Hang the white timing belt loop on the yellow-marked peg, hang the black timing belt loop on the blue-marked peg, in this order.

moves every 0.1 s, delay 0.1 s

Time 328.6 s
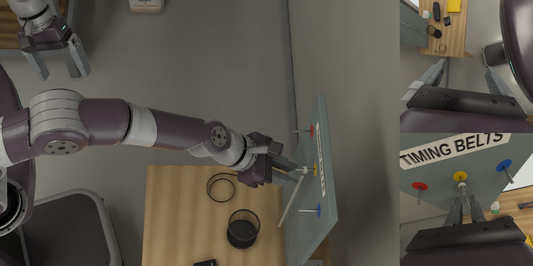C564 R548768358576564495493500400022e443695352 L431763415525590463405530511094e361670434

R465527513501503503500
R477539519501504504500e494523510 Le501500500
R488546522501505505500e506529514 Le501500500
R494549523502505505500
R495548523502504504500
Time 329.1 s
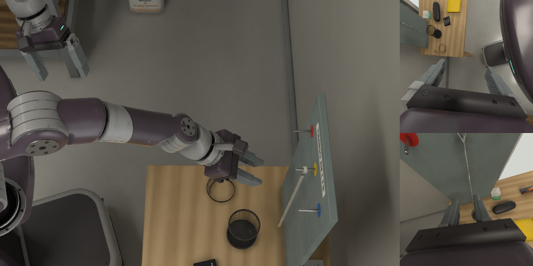C564 R535786367572569490486501401034e441707358 L431763415525590463405531511094e361669434

R493548523501503503500
R492547523501502502500
R493547523501501501500
R494547523502501501500
R494547522501501501500
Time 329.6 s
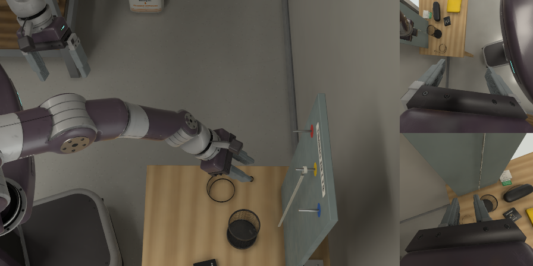C564 R533812379568573488481502402034e447726367 L431763415525590463405531510094e361669434

R494547523501501501500
R494547523500501501500
R494547523500501501500
R493547523500501501500
R493545522500501502500
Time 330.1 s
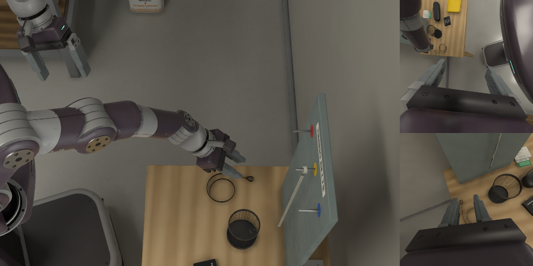C564 R530838392565575486478501403034e451748376 L431763415525590463405531510094e361669434

R494540520500501502500
R495534517500501501500
R497523512500500501500
R498513507
R499506504
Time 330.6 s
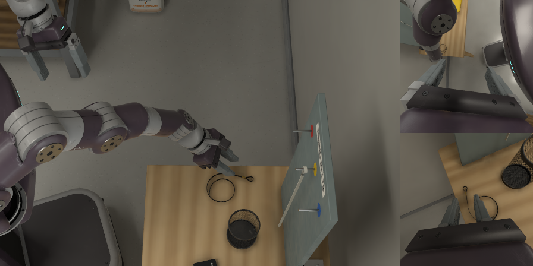C564 R528856400562577484475499403034e453762383 L431763415525590463405531511094e361669434

R499503501
hold
hold
hold
R499499500
R500500500500501500489
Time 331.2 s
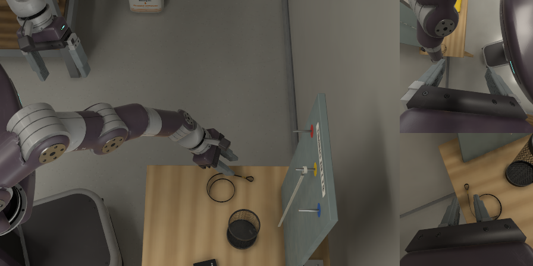C564 R528858401562577485476500403034e453763383 L431763415525590463405531511094e361669434

R505503498
R510507496500500500500
R516512493
R519514493
R515514494
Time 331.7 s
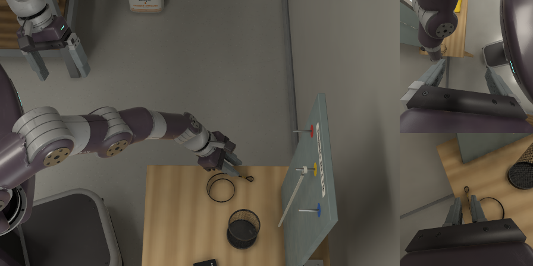C564 R534862399562577484475500403023e457770382 L431763415525590463405531510094e361669434

R509512496
R505510498
R503508499
R501504499
hold
